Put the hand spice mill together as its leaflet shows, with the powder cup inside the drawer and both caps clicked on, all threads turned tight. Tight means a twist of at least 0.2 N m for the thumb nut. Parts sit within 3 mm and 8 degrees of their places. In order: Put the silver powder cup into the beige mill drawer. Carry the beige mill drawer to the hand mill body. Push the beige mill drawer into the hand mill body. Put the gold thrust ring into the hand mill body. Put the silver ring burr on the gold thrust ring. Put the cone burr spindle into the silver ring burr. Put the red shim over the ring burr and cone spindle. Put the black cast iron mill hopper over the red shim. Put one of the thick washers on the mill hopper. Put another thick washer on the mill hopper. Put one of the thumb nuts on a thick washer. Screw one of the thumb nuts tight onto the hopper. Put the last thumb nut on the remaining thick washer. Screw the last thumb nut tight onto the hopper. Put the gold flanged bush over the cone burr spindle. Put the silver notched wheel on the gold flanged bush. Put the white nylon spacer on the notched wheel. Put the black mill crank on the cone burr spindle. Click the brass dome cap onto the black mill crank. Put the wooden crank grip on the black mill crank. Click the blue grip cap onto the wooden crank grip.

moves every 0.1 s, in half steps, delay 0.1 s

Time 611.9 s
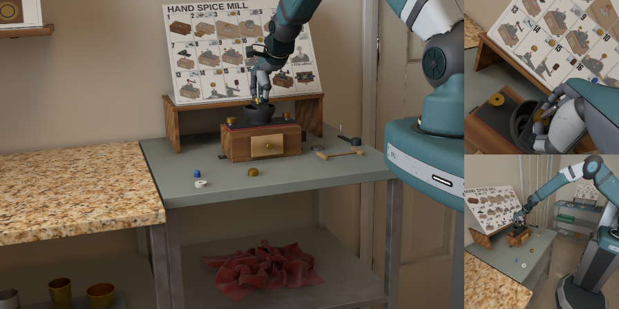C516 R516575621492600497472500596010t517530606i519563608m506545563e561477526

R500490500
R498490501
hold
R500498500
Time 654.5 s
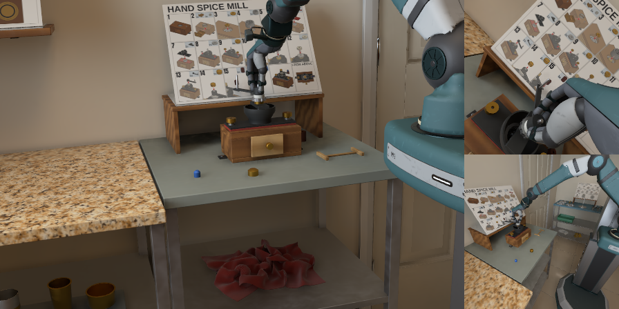C516 R515564621496600501464498593021t515528624i522564625m504564625e563472522

Rt500497500i500503500m500503500
Rt500495500i500505500m500505500
Rt500492500i500509500m500509500
Rt500494500i500507500m500506500
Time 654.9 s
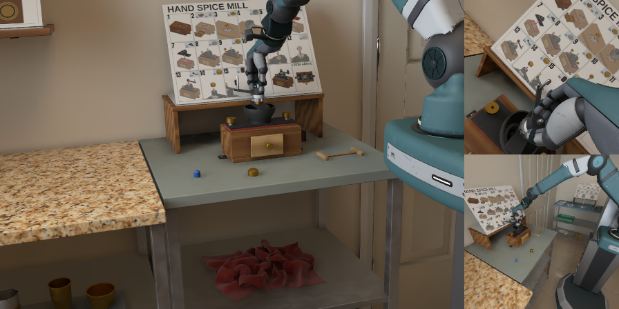C516 R515564621496600501464498593032t515523625i521570625m504570625e563472522

Rt500497500
hold
hold
Rt501501500
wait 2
R485486496500498500500i500499500
R469476490500494500500
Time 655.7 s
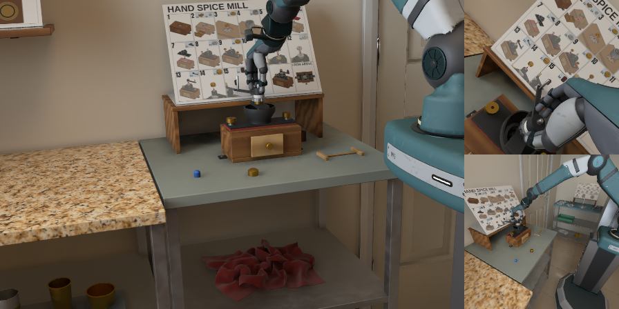C516 R515564621496600501464498593038t515520624i522574625m504573625e563472522

R459498470500490500500
R460534447499488498500
R478554427499488498500
R497558416500490497500
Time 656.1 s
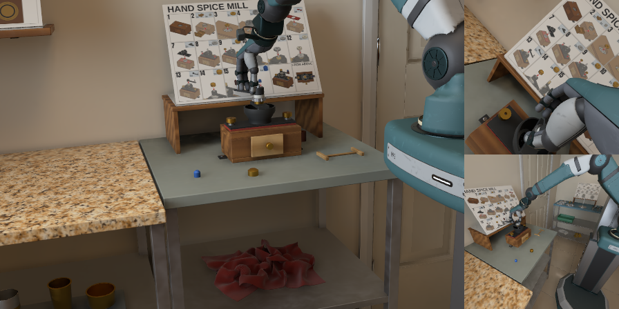C516 R507566613497600501457498590037t515521624i521573625m504573625e560470519

R505562413499490498500
R505566416499492498500
R503570420499492498500
R501570421499492498500
